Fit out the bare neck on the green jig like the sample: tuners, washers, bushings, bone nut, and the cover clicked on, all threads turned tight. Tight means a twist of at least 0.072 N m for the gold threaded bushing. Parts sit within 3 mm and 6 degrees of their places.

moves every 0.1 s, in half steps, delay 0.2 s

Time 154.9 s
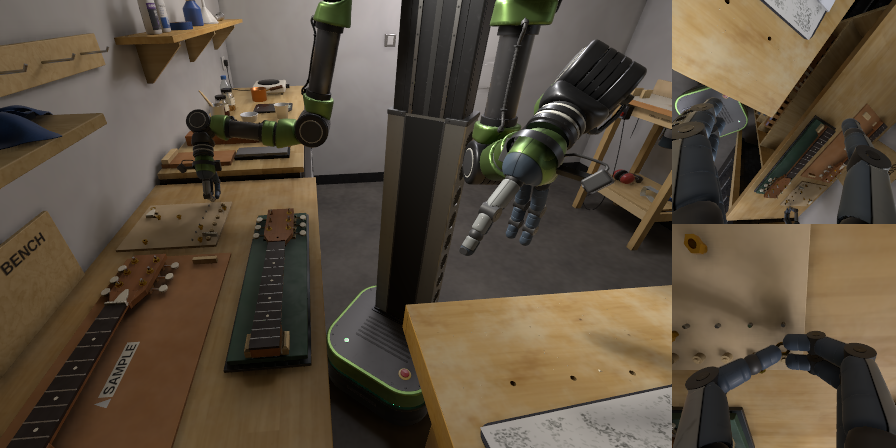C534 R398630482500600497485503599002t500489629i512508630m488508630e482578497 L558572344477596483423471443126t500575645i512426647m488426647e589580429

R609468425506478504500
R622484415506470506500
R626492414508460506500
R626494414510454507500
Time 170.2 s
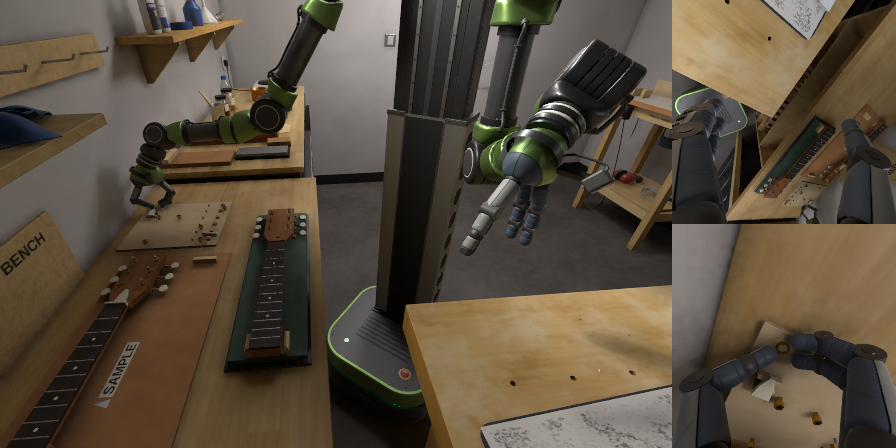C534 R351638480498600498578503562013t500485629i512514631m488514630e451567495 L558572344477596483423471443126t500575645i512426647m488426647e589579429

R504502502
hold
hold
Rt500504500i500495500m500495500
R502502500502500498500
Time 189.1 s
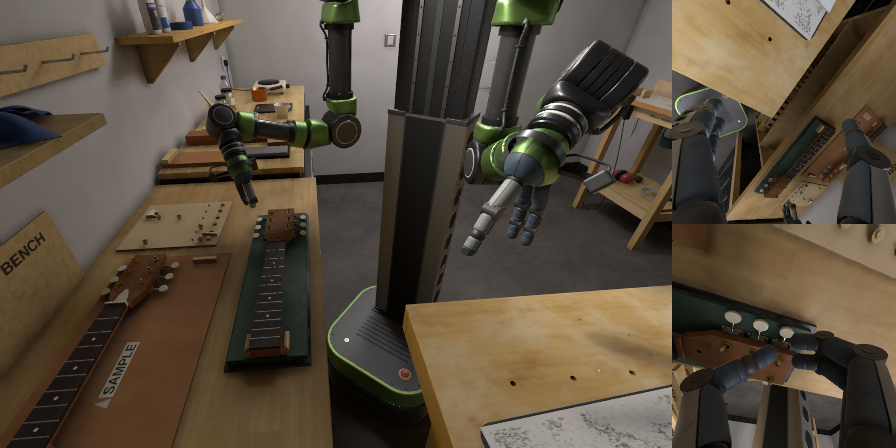C534 R436619450512599503455503589013t500485630i512515631m488515631e500580496 L559572344477596483423471443126t500575645i512426647m488426647e589579429

R360492461502530504500
R360492461502530506500
R358494461501530508500
R356494461501530508500
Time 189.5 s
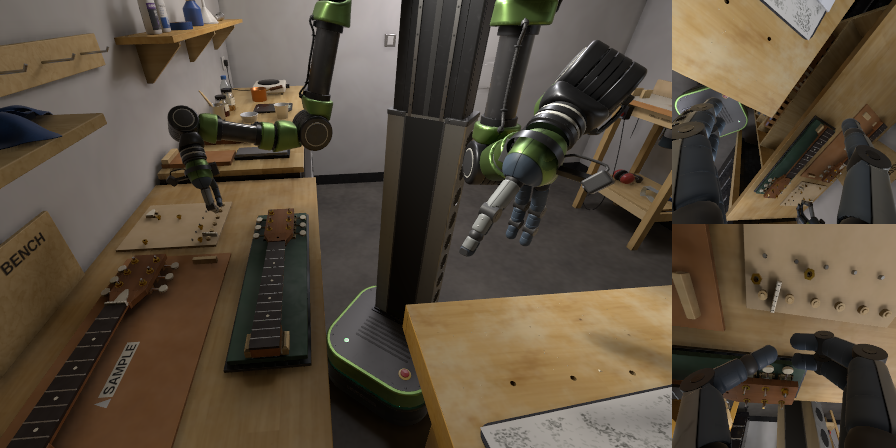C534 R410619443514599504472500596013t500485630i512515631m488515631e475576487 L558572344477596483423471443126t500575645i512426647m488426647e589579429

R356494461499530508500
R358494461499530508500
R368508464499528508500
R386532469500524506500
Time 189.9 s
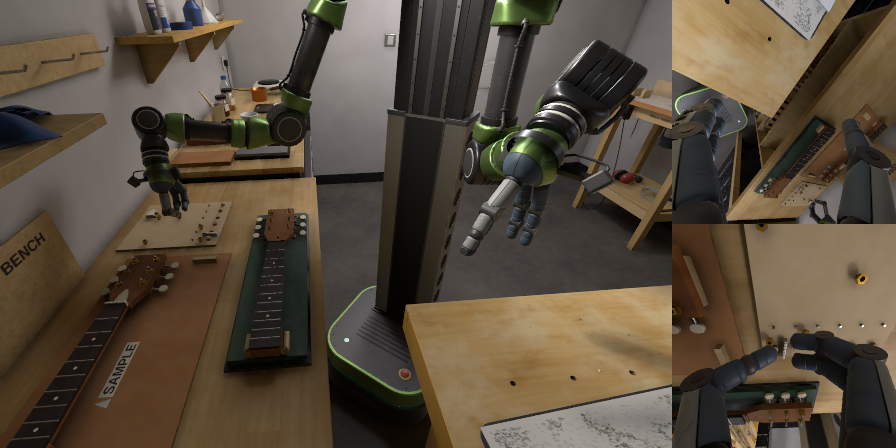C534 R387618436512599503488498599013t500485630i512515631m488515631e457569481 L558572344477596483423471443126t500575645i512426647m488426647e589579429

R417558477500518506500
R453574487
R480570495
R496552500
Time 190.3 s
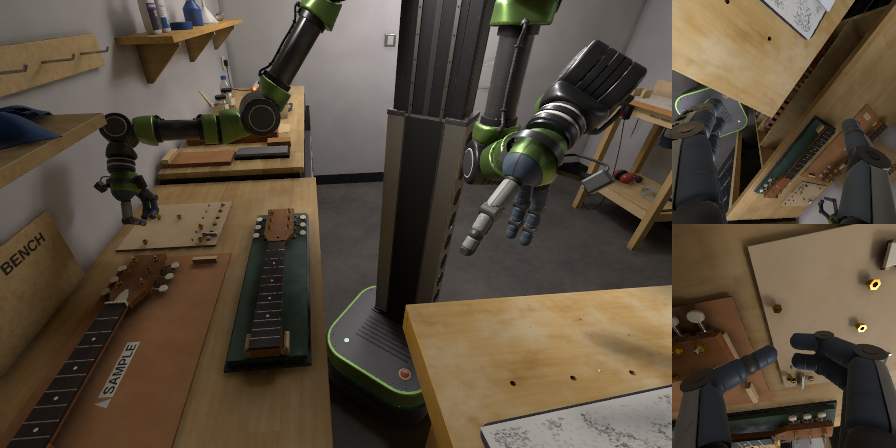C534 R370622432510599502500498600013t500485630i512515631m488515631e446561477 L558572344477596483423471443126t500575645i512426647m488426647e589579429

R502532502
R504516502
R504508502
hold
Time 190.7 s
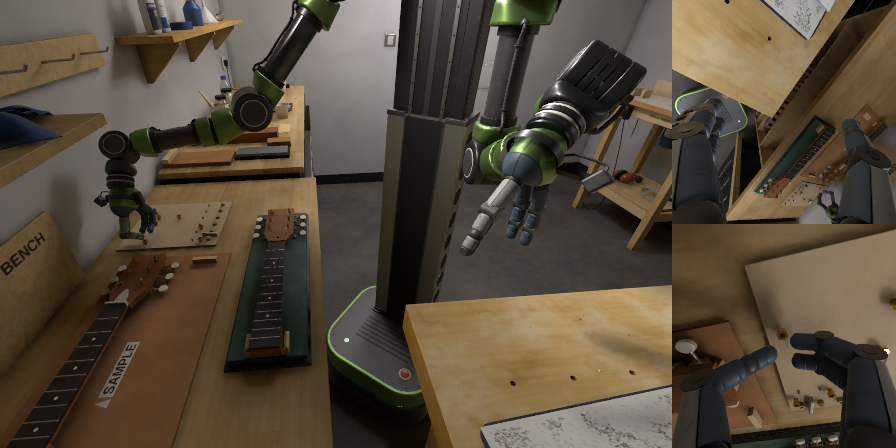C534 R368632431509600502502498600013t500485630i512515631m488515631e443559476 L558572344477596483423471443126t500575645i512426647m488426647e589579429

hold
hold
R502498500
hold
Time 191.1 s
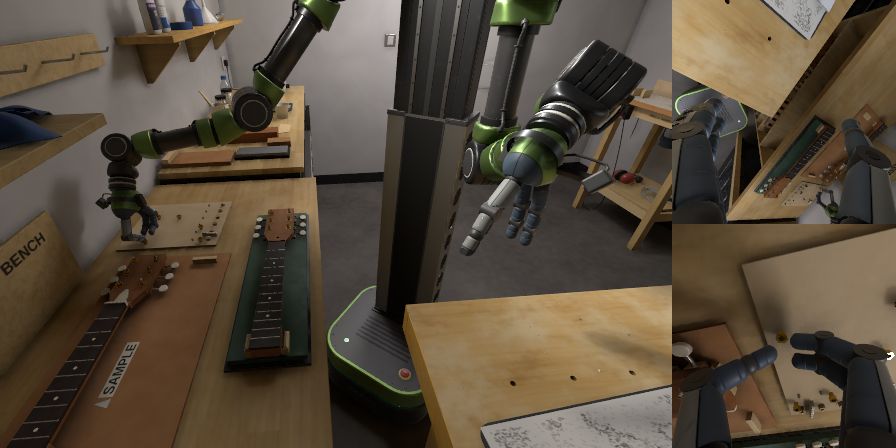C534 R368633431508600502502498600013t500485630i512515631m488515631e443559476 L558572344477596483423471443126t500575645i512426647m488426647e589579429

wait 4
R504496500
hold
hold
hold
R502504502500500498500
R502510502
R502512502
